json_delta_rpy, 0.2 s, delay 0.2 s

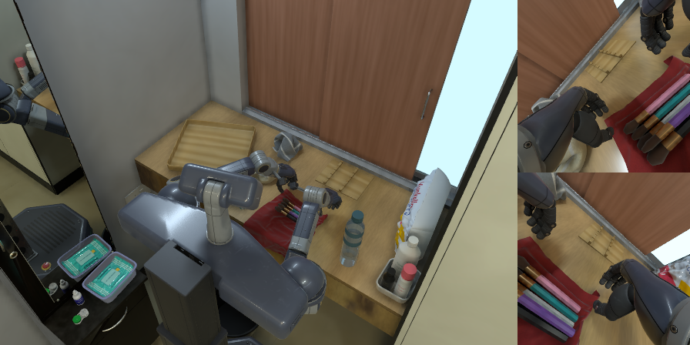R 604 0 854, 5 0 -100, 100 4 5, 33, tips 15 22 124, 21 71 125, 4 71 125, -12 72 122, -28 74 109. L 621 186 839, 2 -1 -100, -95 31 -3, 30, tips 15 -24 124, 21 -69 125, 4 -69 126, -13 -70 122, -28 -72 110. Base. Camera -453 -498 2235, 55 43 -72, 60 -80 -1

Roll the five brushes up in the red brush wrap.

{"right": {"position": {"x": 2.0, "y": 0.4, "z": -5.9}}, "left": {"position": {"x": 0.1, "y": -0.1, "z": -2.5}, "grip": 0.32}}
